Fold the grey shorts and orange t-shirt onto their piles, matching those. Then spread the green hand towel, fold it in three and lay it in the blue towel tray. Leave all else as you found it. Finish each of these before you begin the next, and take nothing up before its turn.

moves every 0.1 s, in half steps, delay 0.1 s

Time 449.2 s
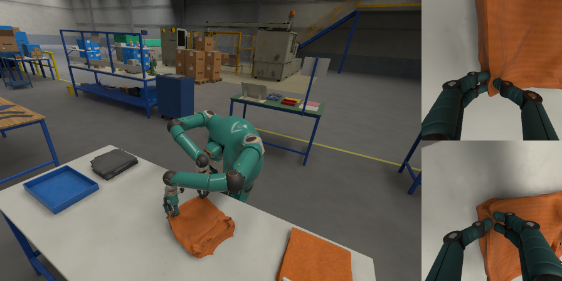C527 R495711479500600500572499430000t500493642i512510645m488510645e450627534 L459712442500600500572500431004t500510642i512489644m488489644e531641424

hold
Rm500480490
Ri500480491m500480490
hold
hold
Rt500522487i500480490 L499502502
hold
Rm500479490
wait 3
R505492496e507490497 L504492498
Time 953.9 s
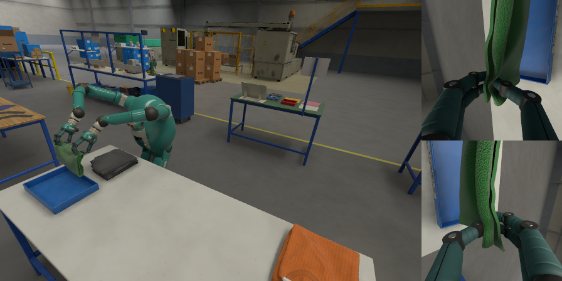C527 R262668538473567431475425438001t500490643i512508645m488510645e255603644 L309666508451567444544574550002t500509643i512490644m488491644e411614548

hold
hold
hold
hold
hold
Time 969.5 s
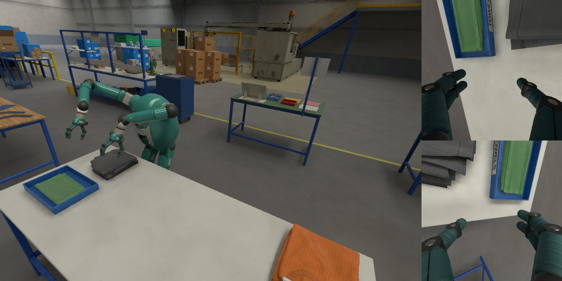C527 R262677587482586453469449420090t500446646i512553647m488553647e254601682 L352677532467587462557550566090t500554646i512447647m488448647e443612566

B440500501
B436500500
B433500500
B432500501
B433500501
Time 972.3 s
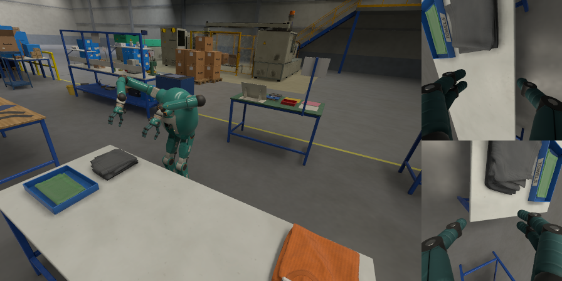C527 R302677652482586452469449420090t500446646i512553647m488553647e293601747 L392677597467587462556550566090t500554646i512447647m488448647e484612631

done
